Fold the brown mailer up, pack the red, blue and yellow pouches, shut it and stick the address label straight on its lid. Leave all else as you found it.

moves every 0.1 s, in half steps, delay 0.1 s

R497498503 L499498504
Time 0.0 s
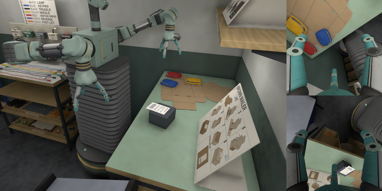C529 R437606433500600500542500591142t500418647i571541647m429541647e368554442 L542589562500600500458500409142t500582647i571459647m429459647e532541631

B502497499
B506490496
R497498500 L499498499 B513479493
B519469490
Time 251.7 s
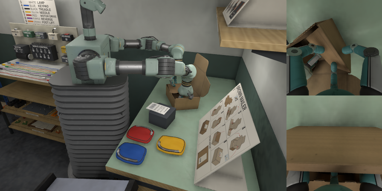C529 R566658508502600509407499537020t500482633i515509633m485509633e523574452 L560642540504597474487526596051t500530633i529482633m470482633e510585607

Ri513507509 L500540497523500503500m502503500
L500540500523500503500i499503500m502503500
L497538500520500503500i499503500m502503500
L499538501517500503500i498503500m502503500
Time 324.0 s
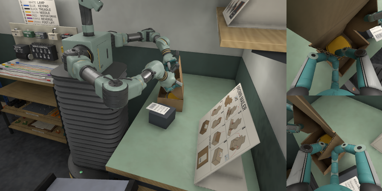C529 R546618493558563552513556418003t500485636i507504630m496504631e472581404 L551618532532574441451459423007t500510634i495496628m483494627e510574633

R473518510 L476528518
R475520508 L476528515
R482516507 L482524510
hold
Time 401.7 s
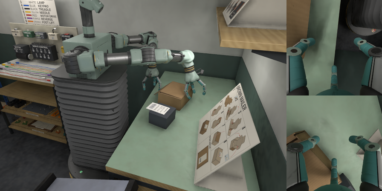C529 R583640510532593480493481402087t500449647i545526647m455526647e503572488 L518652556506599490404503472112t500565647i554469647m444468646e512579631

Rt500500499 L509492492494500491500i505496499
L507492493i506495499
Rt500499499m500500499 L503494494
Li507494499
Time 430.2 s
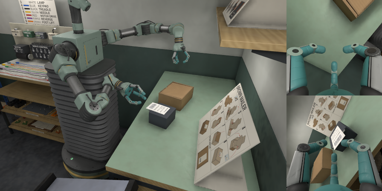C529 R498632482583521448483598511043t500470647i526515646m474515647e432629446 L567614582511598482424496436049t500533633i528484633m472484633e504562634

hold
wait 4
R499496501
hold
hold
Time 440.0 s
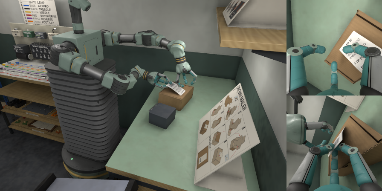C529 R542629523590519461485598512000t500493647i506505646m495505646e466609480 L568627514531593480414519453049t500533633i528484633m472484633e507569583

R494508503507500510500 L472524474
R494508503506500509500 L473524476
L480516483
R497502500503500503500
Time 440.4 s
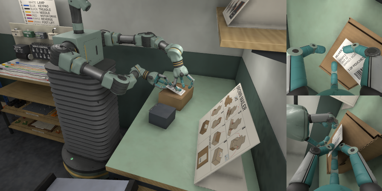C529 R542631523589525462479597515000t500493647i506505646m495505646e466609480 L564632509531593480414519453049t500533633i528484633m472484633e507572581

hold
L496498501
hold
hold
L496504501
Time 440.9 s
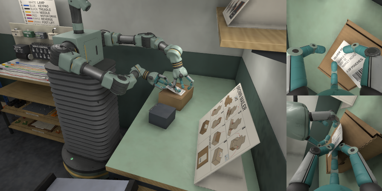C529 R542632523589526462479596516000t500493647i506505646m495505646e466609480 L564632509531593480414519453049t500533633i528484633m472484633e507572580

L494510500497500500500
L494516500
L496516499496500501500
L496516499
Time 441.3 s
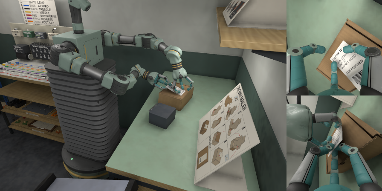C529 R542632523589526462479596516000t500493647i506505646m495505646e466609480 L563635509531593479414518453049t500533633i528484633m472484633e507573581

L496514499
L494510500499500501500
Lm500500501
L496504501
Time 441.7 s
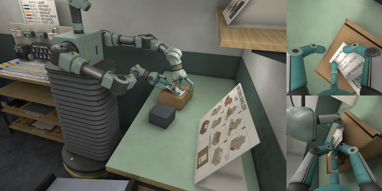C529 R542632523589526462479596516000t500493647i506505646m495505646e466609480 L563637509530593478414517453049t500532633i528484633m472483632e507575581

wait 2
Rt500505498i495497497m505496497 Lm498501502
Rt500501500i499500500m501500500
Rt500498500i501501500m499501500
Rt500497500i502501500m497501500 Lm498500502
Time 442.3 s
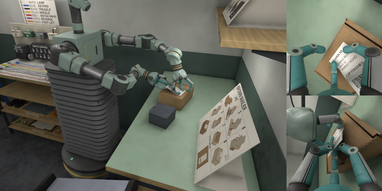C529 R542632523589526462479596516000t500492647i506505647m494505646e466609480 L563637509530593478414516452048t500532633i528484633m473484632e507575581

Rt500496499i504502499m497501499 Lm497500502
Rt500492500i508504500m494503500 Lm497500503
R496496499i510504500m494502500
Rt500496500i511504501m493502501
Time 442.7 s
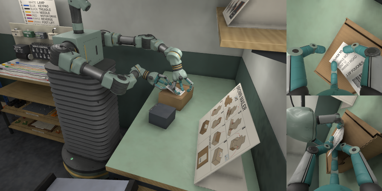C529 R542632524589526462479596516010t500485647i509507645m490508646e466609480 L563637509530593478414516453048t500532633i528484633m473484633e507575581

Ri510502502m497501501 Lm496499503
Lm495499503
Lm495498503
Ri506500502 Lm494498503
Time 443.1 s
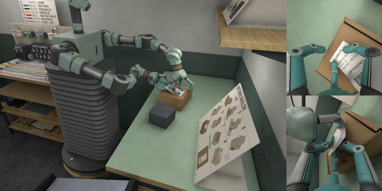C529 R542632524589526463479596516019t500483647i515510645m485509647e466609480 L563636509530593478414517453047t500533633i528484633m474485633e507575581

hold
hold
Ri505500502 Lm493497503
R496496501i498499501
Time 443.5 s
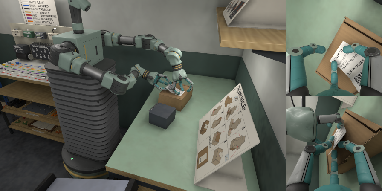C529 R542632523589526462479596516021t500483647i519510647m485509647e466609480 L563636509530593478414517453048t500533633i528484633m474485633e507575581

R489496506i495499500
R482496513i495499499 Lm493497503
R474498517
R472498517
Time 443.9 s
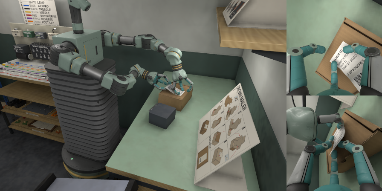C529 R540631524589526462479596516019t500483647i516509648m485509647e465610480 L563636508530593478413517453048t500533633i528484633m473484633e507575581

R472498517 Lm492497503
R470496518
R463494520
R449490520e487530510
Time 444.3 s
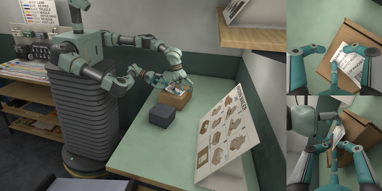C529 R536632527589526462478596517019t500483647i516509647m485509647e464614482 L563636508530593478413517453048t500532633i528484633m473484633e507575581

R436488521e482540513 Lm492496503
R429484522
R441484517
R463490511
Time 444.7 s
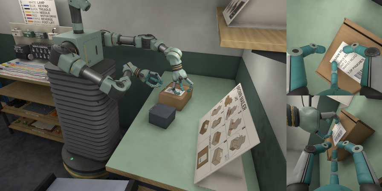C529 R525630531589526463478596517019t500483647i516509647m485509647e459624485 L563636508530593478413517453049t500532633i528484633m472484633e507575581

R484494504
hold
Lm492497503
hold
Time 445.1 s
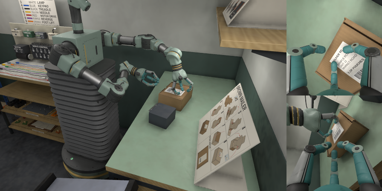C529 R522629532589526462479596516019t500483647i516509647m485509647e458625486 L563636508530593478413517453049t500532633i528484633m472483633e507575581

hold
hold
R500498503
hold
Lm492498503
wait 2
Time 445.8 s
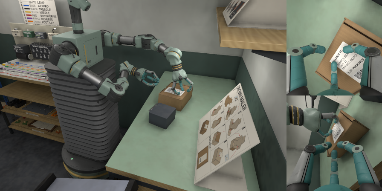C529 R522629532589526462479596516019t500483647i516509647m485509647e459625487 L563636508530593478413517453049t500532633i528484633m472484633e507575581

R486488477497500500500t500492500i506504500m493503500 L496492504
R475480452t500484500i513508500m486508500 L490480507
R464472432497502500500t500477500i520512500m480511500 L472478514500496500500
R461470426496504499500t500474500i523513500m477513500 L452482520m497499501
R459468428496504499500t500474500i524514500m476514500e463528449 L443494522501494499500m505501498e508498545
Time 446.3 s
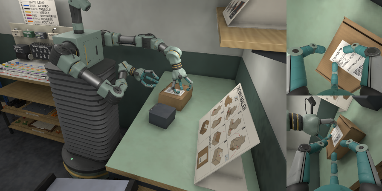C529 R519627526589526462478596515046t500468647i527516647m474515647e456627481 L562635509530593478414516452053t500532633i528484633m465482636e507574583

R461470426496504499500t500474499i524514499m475514499e458534455 L450506521m507502498
R462470428496504499500t500474499i524514499m475514499e454538459 L470516513500496500500m506502498
R462470428496504499500t500476500i523513499m477513499e452534460 L486520506
R462470428496504499500t500483499e452530463 L494516500
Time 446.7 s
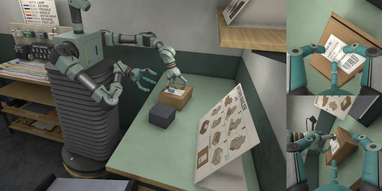C529 R513622513588525460479597514114t500434647i556533647m444532647e449633473 L554635513531593479415517450050t500532633i528484633m470483634e509573590

R461470426496504499500t500493500e453526464
R461470426494504500500t500498500m499501500
R464472432494504500500 Lt500500501
R475480452 L497492500
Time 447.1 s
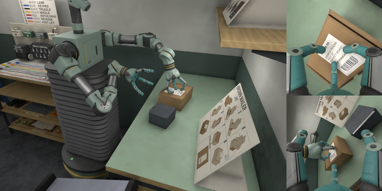C529 R506617501587524458479597512142t500418647i571541646m429541646e441639467 L553637513531593479415517449049t500532633i528484633m472483633e509574590

R487488476499502499500 L496482501
L480476511t500501500m499501501
L465478524t500500499
L453490530
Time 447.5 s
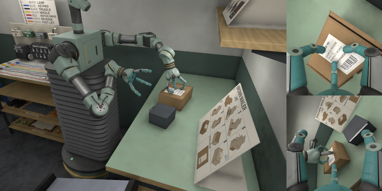C529 R503615494587523456480597510142t500418647i571541646m429541647e438639463 L552635513531593479415517450049t500533634i528484633m471484634e509572593

L455500528
L467512518m501500499
L483518508
L493518501
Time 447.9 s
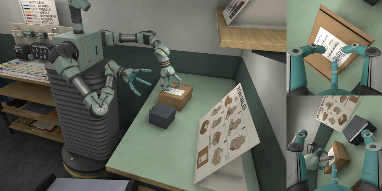C529 R503614494587523456480597510142t500418647i571541646m429541647e438639463 L546635518531593479415517449049t500532633i528484633m471484634e510572598

L497512500
hold
hold
L499502501m499500501
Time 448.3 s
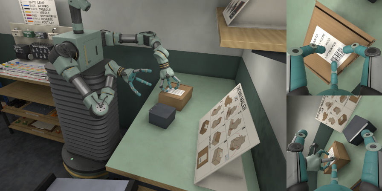C529 R503614494587523456480597510142t500418647i571541646m429541647e438639463 L545637518531593479415517449048t500532633i528484633m473484632e510573598

hold
hold
L499474501t500504506i507496510m489495512
L499446504t500519514i514492513m480489516
L501424516t500526512i520489511m469483514
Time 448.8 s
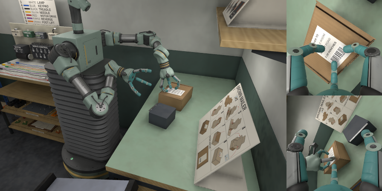C529 R503614494587523456480597510142t500418647i571541646m429541647e438639463 L545635518531593479415517450056t500535637i532481639m469482638e510573598

L504420533t500524506i522488505m469482504
L508426559t500524501i523487501m479488499
L512438583t500525500i523487500m484491498
L517448599t500518499m492495499
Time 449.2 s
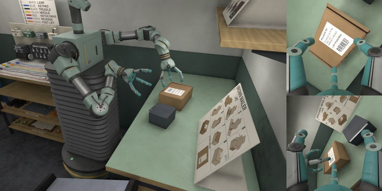C529 R503614494587523456480597510142t500418647i571541646m429541647e438639463 L546623524531593479415517450125t500568647i560466647m435463647e509565603

L517452605
L517452605i501499500
L517452605
L518452603
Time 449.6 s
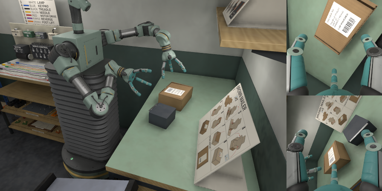C529 R503614494587523456480597510142t500418647i571541646m429541647e438639463 L550615542531593479415517450142t500582646i571459647m429459647e507560619

L517452602
L517452602
L515456598
L510468569
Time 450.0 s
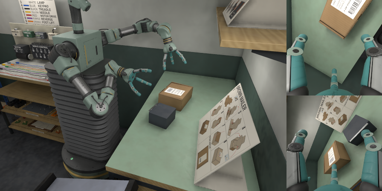C529 R503614495587523456480597510142t500418647i571541646m429541647e438639463 L554606562531593479415517450142t500582646i571459647m429459647e502556637

L504482535
hold
hold
hold
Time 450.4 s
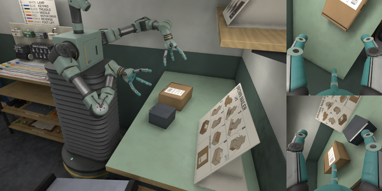C529 R503614495587523456480597510142t500418647i571541646m429541647e438639463 L554604567531593479415517450142t500582646i571459647m429459647e500555640

hold
hold
hold
hold
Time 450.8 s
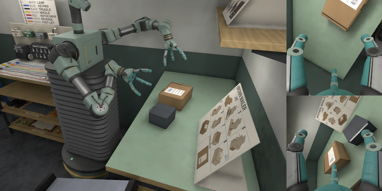C529 R503614495587523456480597510142t500418647i571541646m429541647e438639463 L554604567531593479415517450142t500582646i571459647m429459647e500555640

hold
hold
hold
hold
